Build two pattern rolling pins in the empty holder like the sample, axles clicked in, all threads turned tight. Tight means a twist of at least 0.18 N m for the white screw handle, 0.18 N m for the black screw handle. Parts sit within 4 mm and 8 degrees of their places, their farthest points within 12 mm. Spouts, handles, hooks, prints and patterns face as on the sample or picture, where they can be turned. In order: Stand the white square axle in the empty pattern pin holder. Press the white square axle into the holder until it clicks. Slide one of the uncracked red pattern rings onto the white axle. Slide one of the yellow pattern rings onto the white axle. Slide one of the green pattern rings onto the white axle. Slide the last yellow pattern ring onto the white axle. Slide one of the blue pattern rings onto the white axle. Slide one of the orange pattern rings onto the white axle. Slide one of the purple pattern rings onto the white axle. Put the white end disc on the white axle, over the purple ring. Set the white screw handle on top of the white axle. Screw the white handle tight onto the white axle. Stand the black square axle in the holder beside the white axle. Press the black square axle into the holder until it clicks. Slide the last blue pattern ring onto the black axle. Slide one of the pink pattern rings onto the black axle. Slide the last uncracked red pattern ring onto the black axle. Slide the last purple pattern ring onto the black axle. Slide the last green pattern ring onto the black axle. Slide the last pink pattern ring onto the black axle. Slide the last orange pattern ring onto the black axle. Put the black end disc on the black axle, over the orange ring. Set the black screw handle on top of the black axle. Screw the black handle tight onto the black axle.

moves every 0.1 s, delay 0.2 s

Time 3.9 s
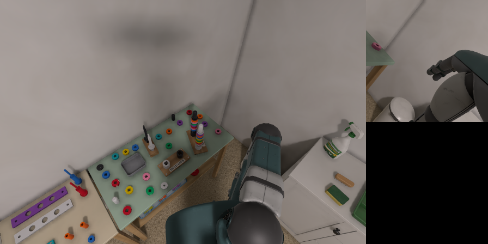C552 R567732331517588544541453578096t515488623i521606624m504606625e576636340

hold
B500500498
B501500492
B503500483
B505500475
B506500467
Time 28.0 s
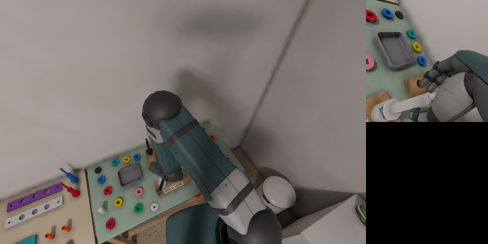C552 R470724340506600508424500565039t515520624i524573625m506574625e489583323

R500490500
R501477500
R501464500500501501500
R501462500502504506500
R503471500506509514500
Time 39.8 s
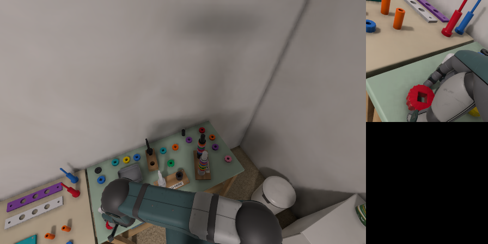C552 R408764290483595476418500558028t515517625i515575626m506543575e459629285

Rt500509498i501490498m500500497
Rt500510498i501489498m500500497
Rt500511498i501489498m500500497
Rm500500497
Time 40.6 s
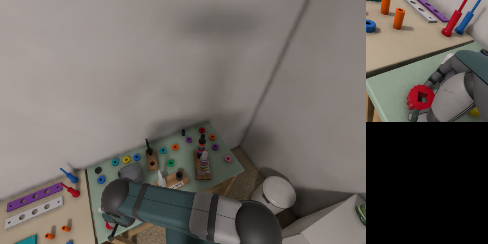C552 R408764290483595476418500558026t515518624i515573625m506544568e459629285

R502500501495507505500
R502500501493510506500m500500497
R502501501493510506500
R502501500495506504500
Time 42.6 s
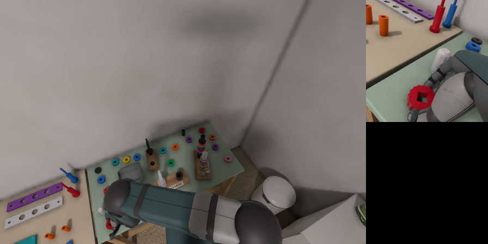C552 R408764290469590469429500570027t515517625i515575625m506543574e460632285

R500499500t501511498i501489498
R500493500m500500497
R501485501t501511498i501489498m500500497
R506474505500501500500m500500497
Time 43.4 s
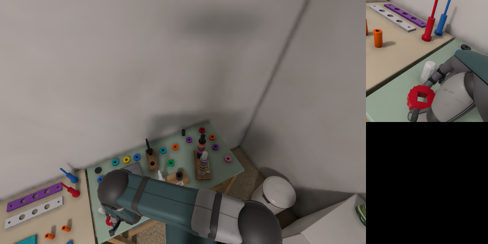C552 R414750295468590470432500573025t515518624i515574625m506544567e460616290

R537470529500509500500m500500497
R537470529500510499500
R537471529500510499500
R538471529500511500500m500501499
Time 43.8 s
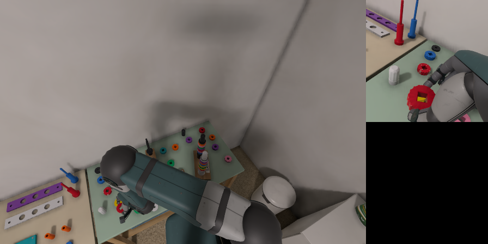C552 R429736307464590475443500582025t515518624i515574625m506544564e465602300

R538471529500511500500
R537470529500511500500
R538470529500512500500
R538471530500512500500
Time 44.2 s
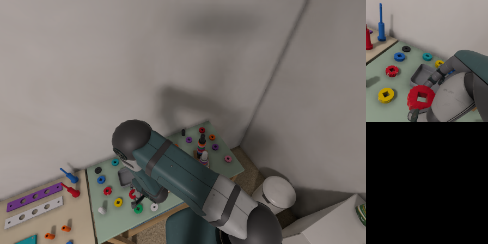C552 R445723320460590481457500590026t515518624i515574625m506545563e475589310

R538472530500512499500
R537473529500512499500
R536475527500512500500
R530484523500511500500
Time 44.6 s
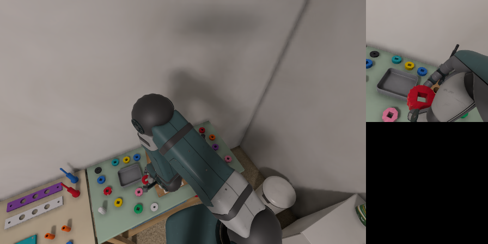C552 R461710333458590489475500597026t515518624i515574625m506545563e488576318

R523495518500508500500
R513506511
R505511505
R502508502500501500500
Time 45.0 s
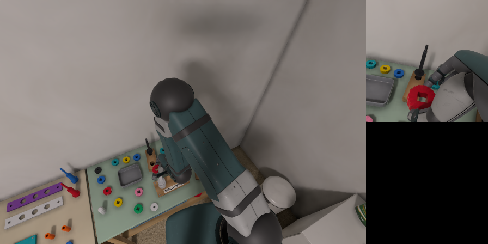C552 R471707340456590494486500599026t515518624i515574625m506545563e496573322

hold
hold
hold
R499507500500499499500
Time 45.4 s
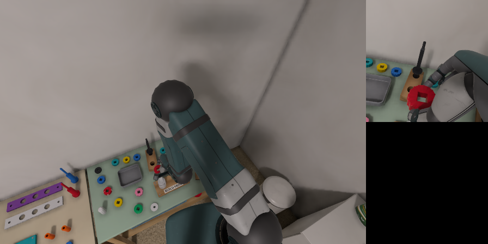C552 R472709341456590494487500599026t515518624i515574625m506545563e495576324

R499514500501498498500
R499519500
R500523500500499499500
R500526500
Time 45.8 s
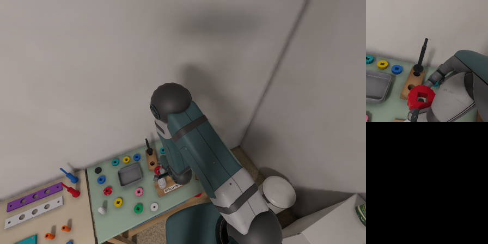C552 R471714341458590494485500599026t515518624i515574625m506545563e494581326

R500528500
R500534500
R500539500
R501540500
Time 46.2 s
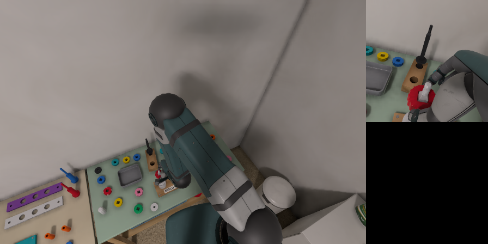C552 R471728341458591493485500599026t515519624i515574625m506545563e490594329

R501537500
R501528500
R501517500t502508499i501492499
R501508500t500503500i500497500
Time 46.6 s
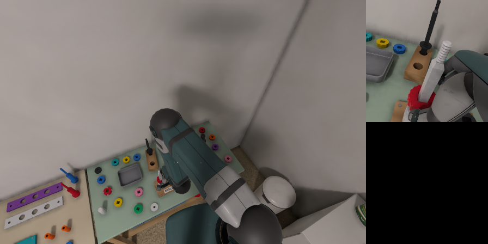C552 R471743341458591493485500599026t514519624i515574625m506545563e489611331

Rt500499500i500501500
Rt500497500i500503500
Rt500495500i500505500
Rt500494500i500506500m500499505
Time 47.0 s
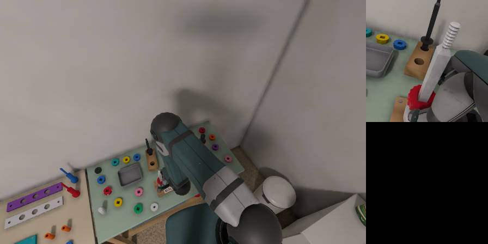C552 R471745341458591494485500599028t515517624i515576625m506545563e489613332

Rt500496500i500504500m500500506
Rm500500506
Rm500500506
Rm500499505
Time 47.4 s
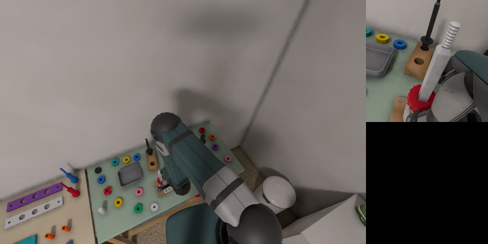C552 R471745341458591493485500599036t515512624i515581625m506544569e489613332

hold
Rm500500502
hold
R500499500
R500494500
R500486500t501501500i501499500
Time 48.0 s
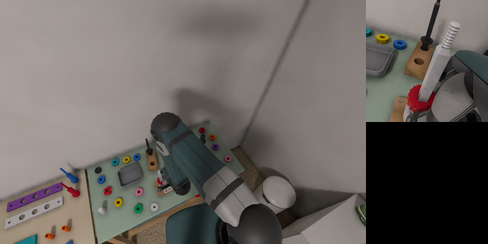C552 R471745341458591493485500599036t515512624i515582625m506543574e489613332

R500473500i500499500
R500461500
R500453500
R498451499500499500500
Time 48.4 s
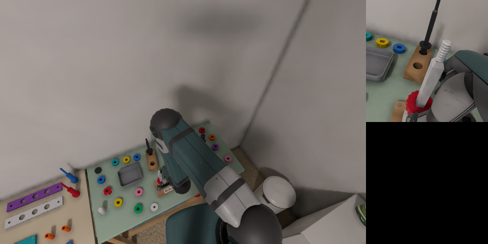C552 R471736341458591494485500599035t515512624i515581625m506543574e490601331

R492459494501495498500
R484470488502489496500
R473484480504482493500
R464495472505475490500
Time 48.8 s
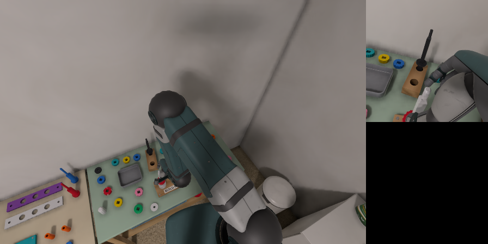C552 R469717339461592492479499598035t515513624i515581625m506543574e491581324

R460499469506472489500
R459500468507472490500
R459507472507474492500
R459517477506477493500
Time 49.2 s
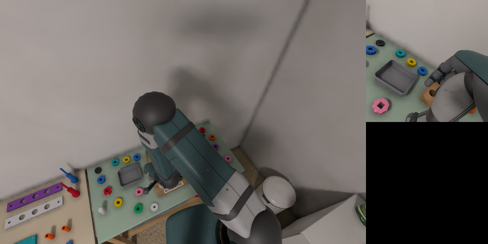C552 R455715328479597490445497583035t515513624i515581625m506543574e482577311

R460529484505482494500
R462537491504486496500
R463541494503488497500
R464542495504489497500
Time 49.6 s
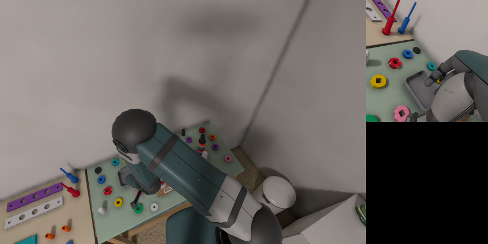C552 R438724320492599494421497561035t515513624i515581625m506543574e472587305

R465542495504489497500
R466541495504489497500
R468538496504490497500
R472533497503492498500
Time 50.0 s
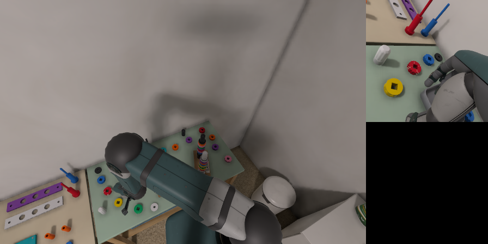C552 R423743317498600499411499546035t515513624i515581625m506544574e465606301

R480524498502495499500
R488514498502497500500
R495506499
hold
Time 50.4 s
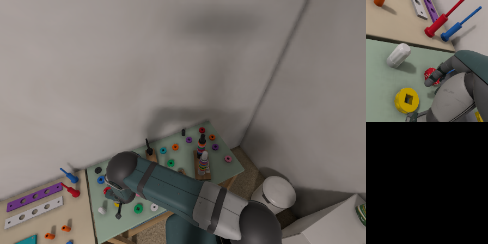C552 R412755316502600503407501536035t515513624i515581625m506544574e463619298

R500500500500500500500
hold
hold
R501507500
R502515500
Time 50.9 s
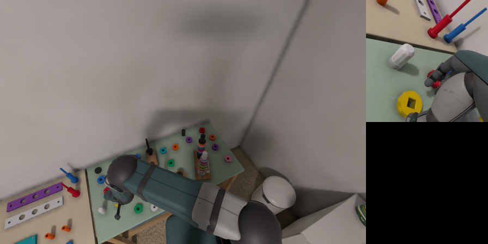C552 R411756316501600503406500535035t515513624i515581625m506544574e463619298

R502518500501499500500
R501517501
R500510500500500500500
R500504500
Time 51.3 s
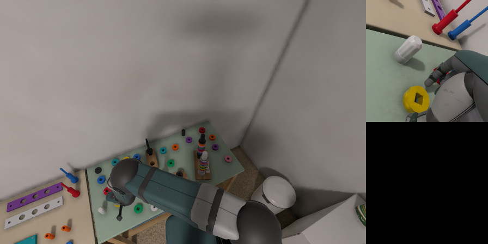C552 R412763316501600504406500534035t515513624i515581625m506544574e463626298

hold
hold
Rt500505500i500495500
hold
Ri501495500
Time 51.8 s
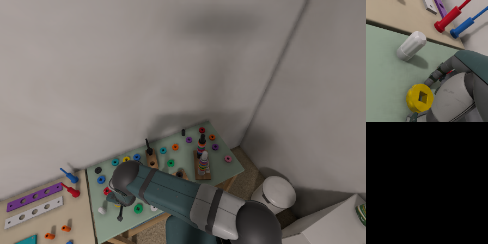C552 R412764316502600504406500534034t515513624i515580625m506544574e463628298

Rt499504500i500495500
Rt500504500
Rt500502500i500498500
Rt501505499i501494499m500500498
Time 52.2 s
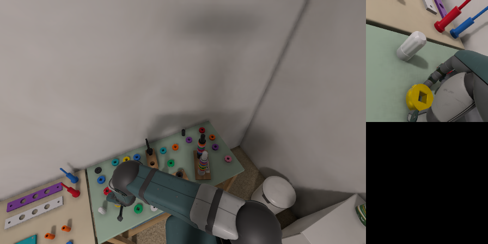C552 R412764316502600504406500534027t515517624i515575626m506543574e463628298

Rt501509498i501490498m500500497
Rt501510498m500500497
Rt500511498i501489498m500500497
Rt500511499m500500497
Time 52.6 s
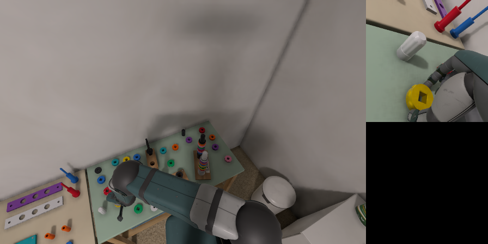C552 R412764316502600504406500534026t516518624i515574625m506544572e463628298

Rm500500497
Rm500500497
hold
R500499500498504501500m500500497
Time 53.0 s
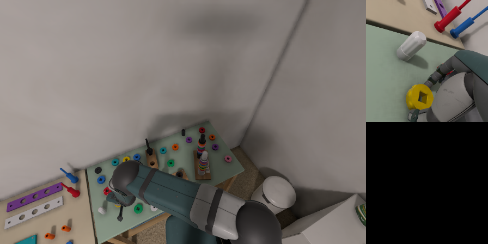C552 R412764316502600504406500534026t515518624i515574625m506544568e463628298

R501499501495508503500
R501500502491514505500m500500497
R502500502488519507500
R502500502487522509500
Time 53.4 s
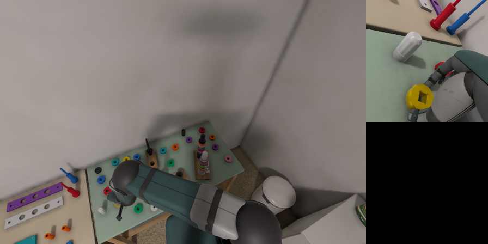C552 R412764316497600496411500546026t515518624i515574625m506544565e464628299

R503501502486522510500m500501499
R503501502487522512500
R503501502488520513500
R503502501491515510500
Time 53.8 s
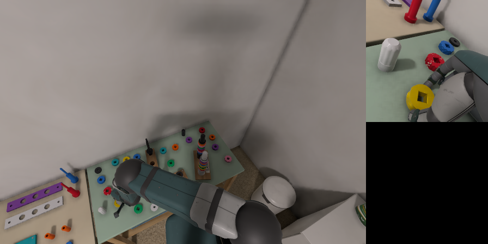C552 R412764317478595480431500573026t515518624i515574625m506544563e465630300

R502502500494509507500
R501501500498504504500
Rt501508499i501492499
Rt500503500i500497500
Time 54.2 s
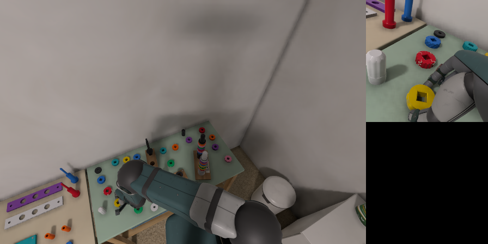C552 R412764317464590475443500582026t515518624i515574625m506545563e465632301

Rt500499500i500501500
Rt500497500i500503500
Rt500496500i500504500
hold
